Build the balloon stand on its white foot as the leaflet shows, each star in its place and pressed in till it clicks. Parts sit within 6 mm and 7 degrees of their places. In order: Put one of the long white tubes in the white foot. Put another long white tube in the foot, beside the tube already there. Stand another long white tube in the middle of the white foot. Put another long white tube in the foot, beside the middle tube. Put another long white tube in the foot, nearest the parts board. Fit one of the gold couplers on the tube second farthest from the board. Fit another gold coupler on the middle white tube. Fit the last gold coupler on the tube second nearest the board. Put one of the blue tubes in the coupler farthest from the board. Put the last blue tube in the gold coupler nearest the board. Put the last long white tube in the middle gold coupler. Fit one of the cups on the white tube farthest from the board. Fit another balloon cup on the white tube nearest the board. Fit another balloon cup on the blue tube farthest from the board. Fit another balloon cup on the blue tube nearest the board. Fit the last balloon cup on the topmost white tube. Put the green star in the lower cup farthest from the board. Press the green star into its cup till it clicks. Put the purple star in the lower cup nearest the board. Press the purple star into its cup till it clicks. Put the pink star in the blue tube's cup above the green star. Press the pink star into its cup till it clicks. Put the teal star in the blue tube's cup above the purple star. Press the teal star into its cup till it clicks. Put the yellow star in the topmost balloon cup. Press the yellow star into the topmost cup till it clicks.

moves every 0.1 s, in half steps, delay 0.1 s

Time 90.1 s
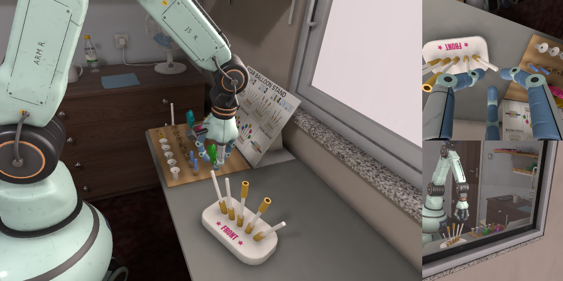C534 R500616398490600503491497600030t500477646i520511646m480511647e444495378

R435524586493514505500
R440522584492516503500
R439524588492518501500
R441524589494518499500
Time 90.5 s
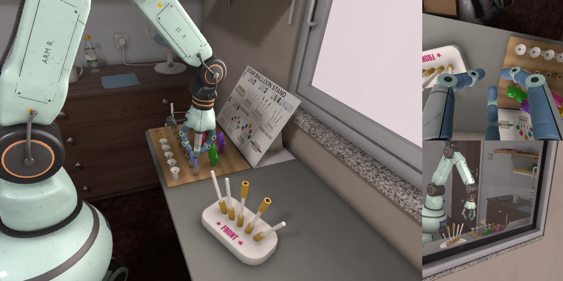C534 R486621417489599497503503600030t500477646i520511646m480511647e442496386

R443522589494518497500
R443522591495518495500
R445522591497520495500
R447522591499522494500
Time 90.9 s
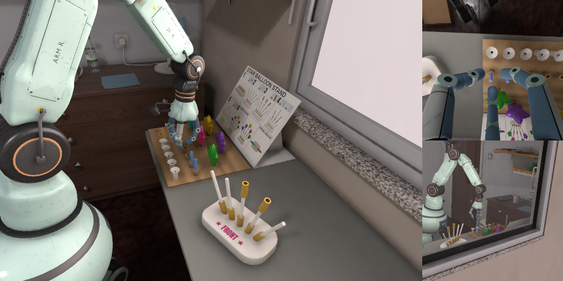C534 R474626436491599494517508598030t500477646i520511646m480511647e441499396

R448522594501522494500
R448522596503520494500
R450524594505520493500
R452524594507520493500
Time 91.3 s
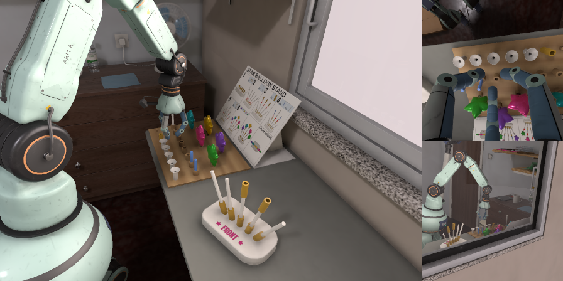C534 R464630454495600495530506595030t500477646i520511646m480511647e439503404

R454524595509520495500
R456526595509518495500
R464532586507514497500
R471536575507512497500
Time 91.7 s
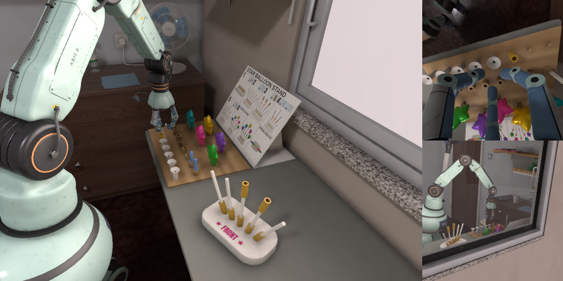C534 R454636474499600500543501590030t500477646i520511646m480511647e435510415

R481536552504510499500
R490534531502506500500
R498522512500504500500
hold
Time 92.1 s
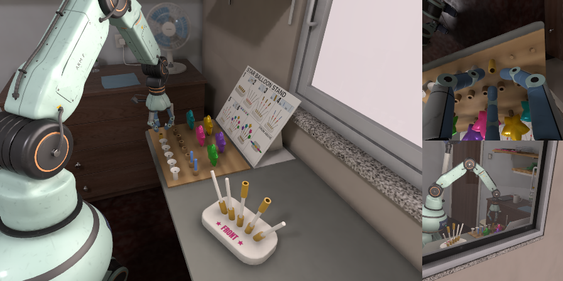C534 R450643484500600501549499587030t500477646i520511646m480511647e434519425

hold
hold
R500512500
R500526500
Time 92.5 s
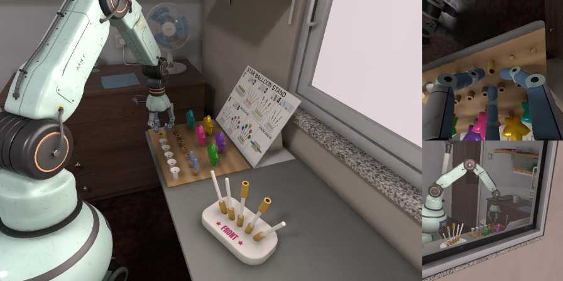C534 R450644484500600501550499587030t500477646i520511646m480511647e434519425

R500538500
R502540500
R502534500
R500528500502500500500
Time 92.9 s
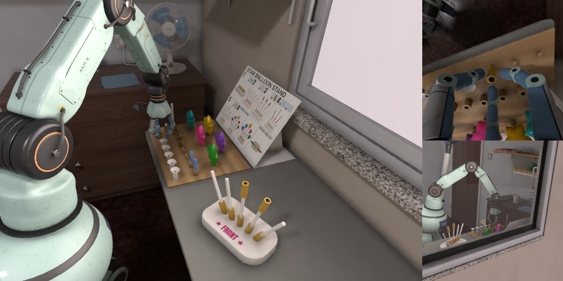C534 R450652484500600501550499587030t500477646i520511646m480511647e435523428

hold
R500504500
hold
Rt500504501i496498501m505498500
hold
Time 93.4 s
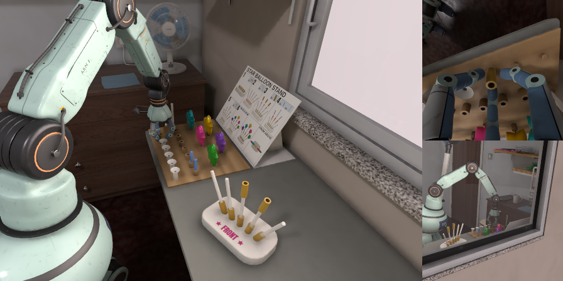C534 R450654484500600502550499587030t500477646i520511646m480511647e436525430

Rt500504500i496497500m505497500
Rt500506500i495497500m505497500
Ri495497500m505497500
Rt500505500i495497500m505497500
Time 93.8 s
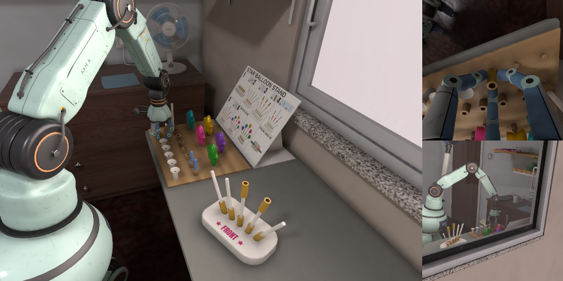C534 R450654484500600502550499587015t500484647i514508647m487508647e436525430

Rt500501499i494497499m505497499
Rt500503499i496498498m504498498
Rt500507497i492496495m508495495
Rt500510495i489494493m512493493
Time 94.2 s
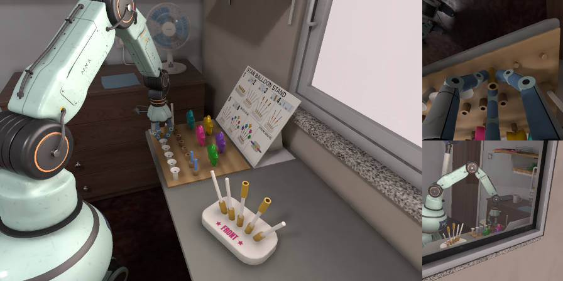C534 R450654484500600502550499587013t500485647i512507648m488507647e436525430

Rt500510495i489494493m512493493
hold
R500500500
Rt500508496
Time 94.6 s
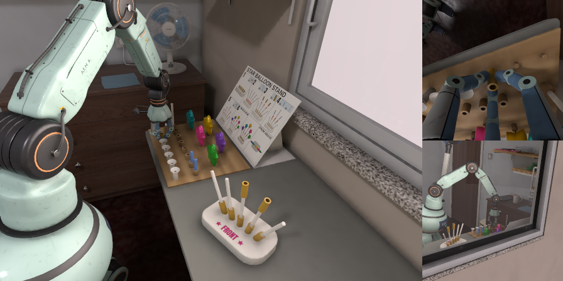C534 R450654484500600502550499587011t500486646i511506646m488507647e436525430

hold
R500490500
R500472500
R503454494500498500500
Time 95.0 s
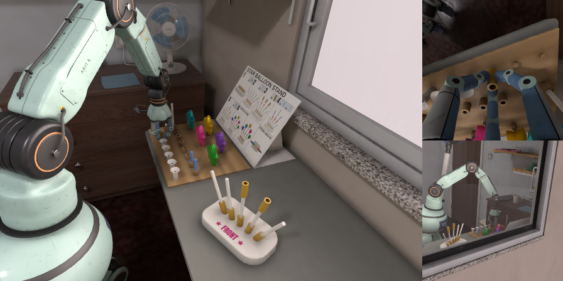C534 R450653484500600502550499587011t500486646i511506646m488507647e436524429

R508444487498496500500
R519444468496492499500
R532452444494490499500
R545460428494486499500
